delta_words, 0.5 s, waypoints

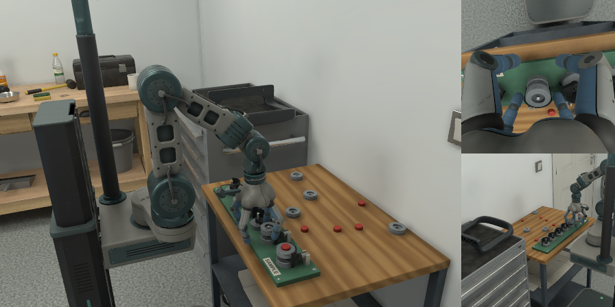R 54 651 985, 3 100 2, 55 -3 83, 88, tips 0 -52 158, 52 0 157, 0 55 158, -55 0 157. Base. Camera 714, -1 39 92, 100 3 0

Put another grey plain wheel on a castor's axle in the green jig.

R right 1 up 13 close 3t500499500i500500500m500497500r504500500 B500500500
